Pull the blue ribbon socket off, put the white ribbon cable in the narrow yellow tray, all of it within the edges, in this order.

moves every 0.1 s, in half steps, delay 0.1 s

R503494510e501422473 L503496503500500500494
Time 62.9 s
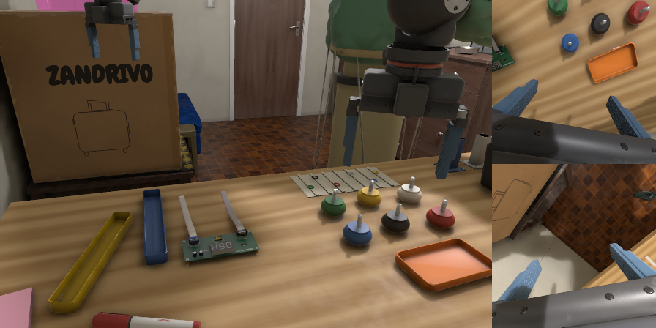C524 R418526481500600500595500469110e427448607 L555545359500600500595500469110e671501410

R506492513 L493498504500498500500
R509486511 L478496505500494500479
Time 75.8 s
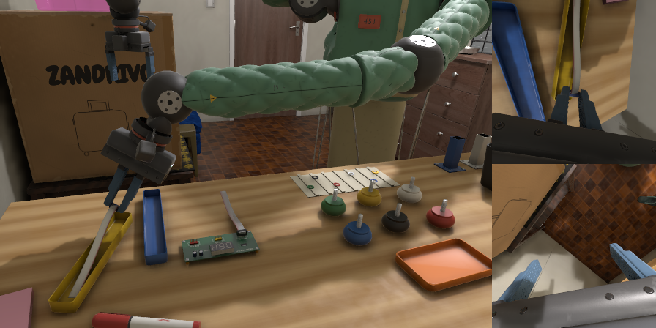C524 R423544496500600500595500469110e437443615 L445578382453587482412454509016e591519435

L504506502
hold
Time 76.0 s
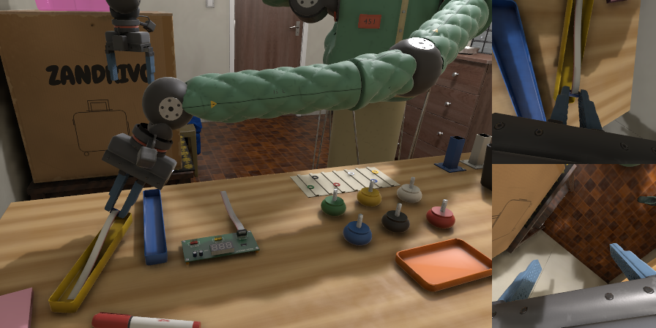C524 R423544496500600500595500469110e437443615 L445580382453586481412454509016e591520436

hold
L505494503
hold
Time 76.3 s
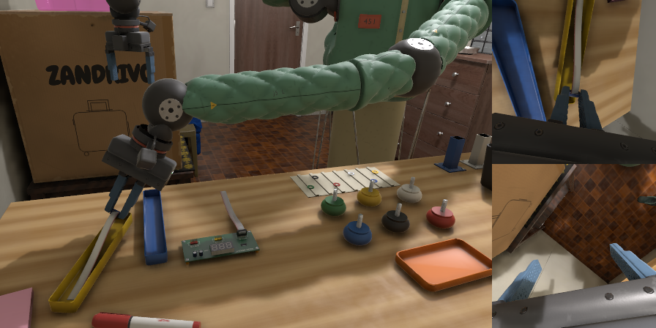C524 R423544496500600500595500469110e437443615 L445580382453586481412454509016e591521436

hold
hold
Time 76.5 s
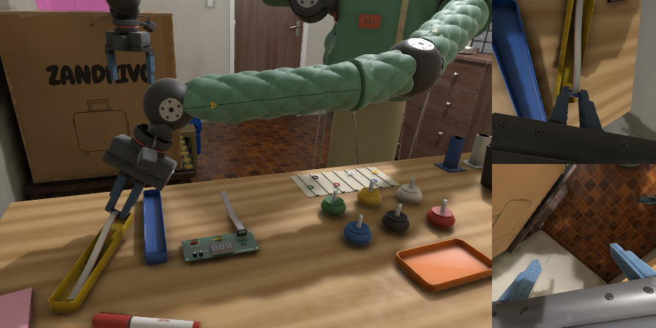C524 R423544496500600500595500469110e437443615 L446580382453587481412454509016e591521436

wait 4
L505494503500500500510
L505494503500500500507
L504494502
hold
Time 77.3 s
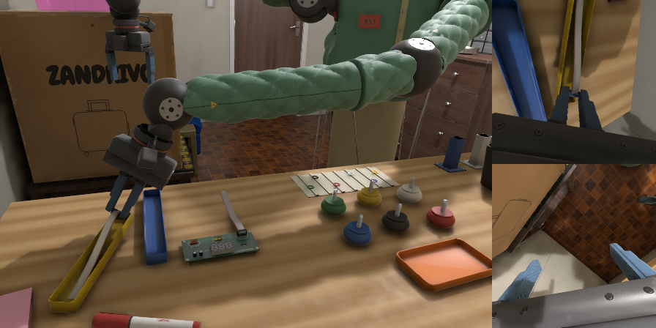C524 R423544496500600500595500469110e437443615 L446580382454587482411454509020e591521436

L504486502
L505472503
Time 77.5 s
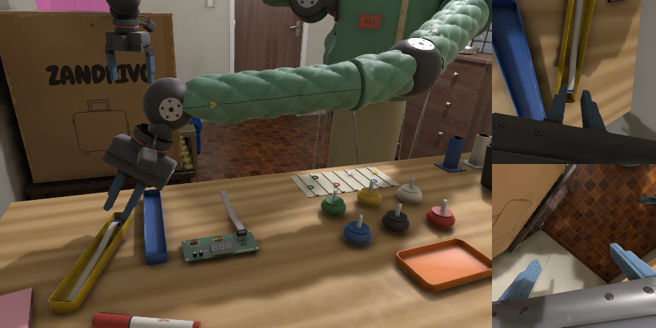C524 R423544496500600500595500469110e437443615 L446580382454587482411454509023e591521436

L509450505
L518428506
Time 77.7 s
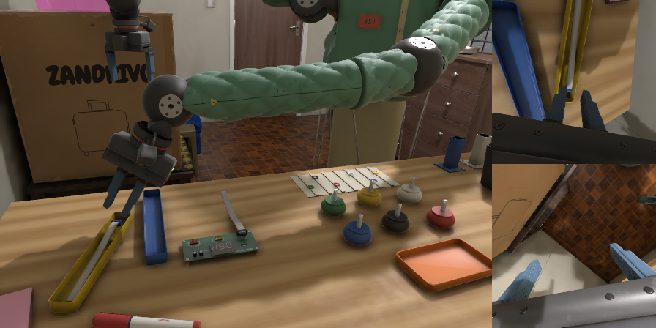C524 R423544496500600500595500469110e437443615 L446578382454587482411454509023e592520435

L523408509500500500540e509460482
L527396511500500500540e514454479
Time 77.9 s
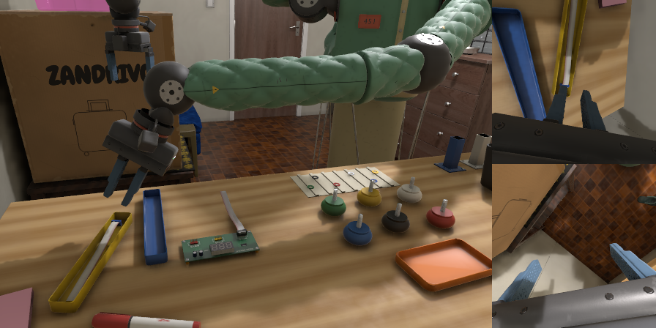C524 R423544496500600500595500469110e437443615 L447571383454587481411454509023e594518433

L527398511500500500540e512458483
L524412511500500500540e507464489
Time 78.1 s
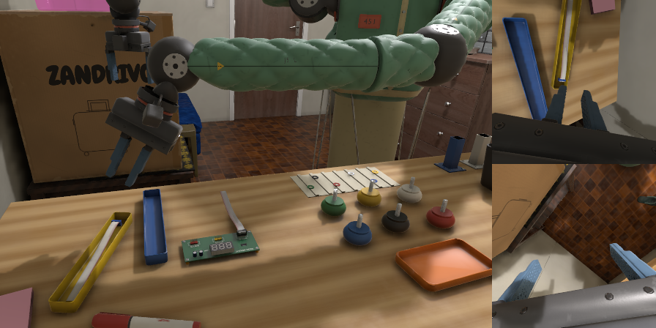C524 R423544496500600500595500469110e437443615 L450561384454586481411454509035e599512428

L515440509500500500540e491480502
L508470504500502500540e482492510
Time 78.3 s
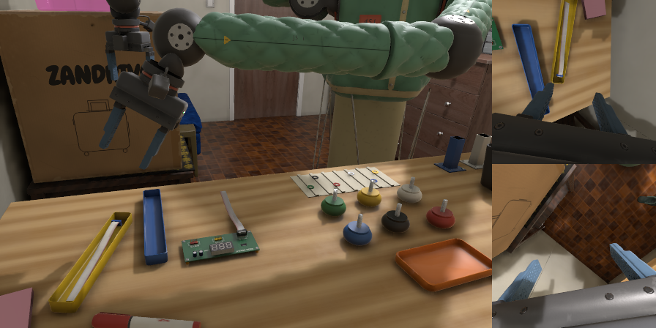C524 R423543496500600500595500469110e437443615 L452552385453586481412454509063e602508425

L503494503503502500534
hold
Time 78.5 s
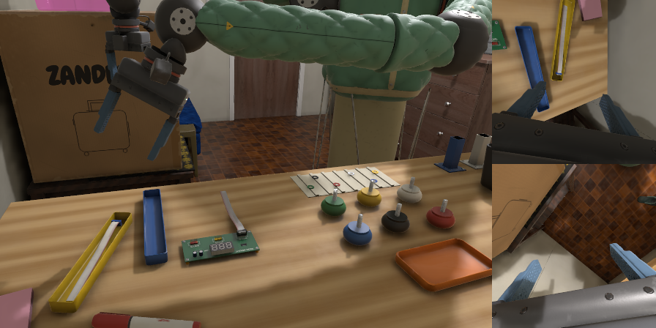C524 R423544496500600500595500469110e437443615 L453548385453586481411454509097e603507424

L504496502500500500500
L504494502
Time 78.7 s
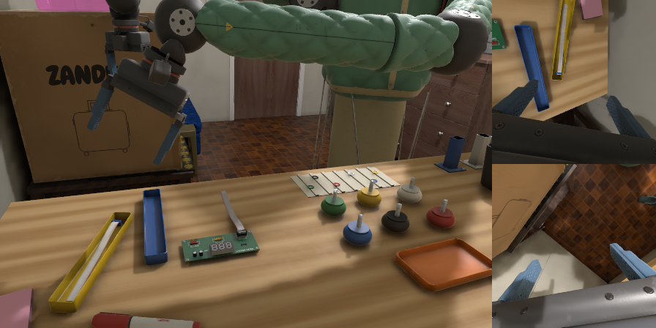C524 R423544496500600500595500469110e437443615 L452548385453587482412454509109e602507425

hold
hold
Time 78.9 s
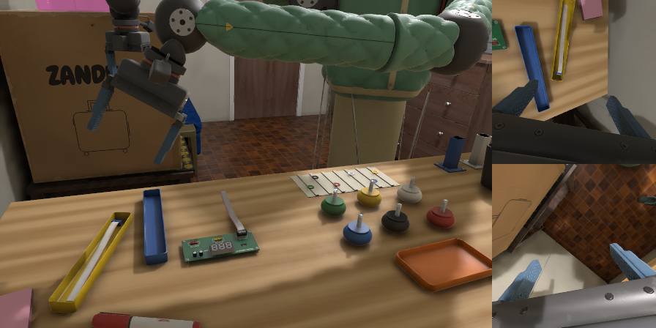C524 R423544496500600500595500469110e437443615 L453548385454587482411454509109e603507424

hold
hold
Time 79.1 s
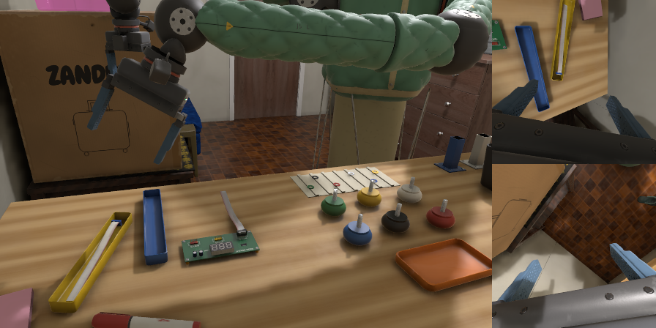C524 R423544496500600500595500469110e437443615 L453548385454587482411454509109e603507424

hold
hold
